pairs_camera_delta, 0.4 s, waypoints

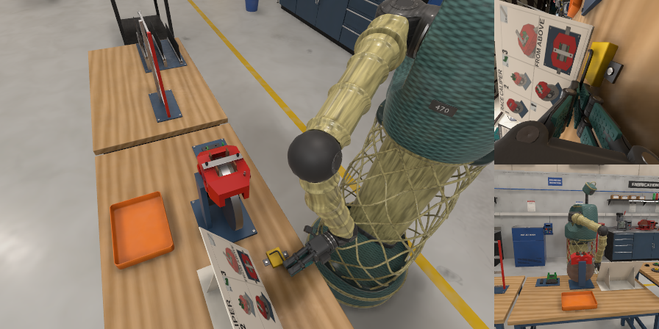R 149 350 931, -85 51 -15, 22 60 77, 4. Base. Camera 944, 1 -69 -72

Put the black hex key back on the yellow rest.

position x=+1 y=+1 z=+1 rotation rx=-0.1 ry=+0.1 rz=-0.1 grip=+21 | base forward=+0 left=+0 turn_left=+0.0
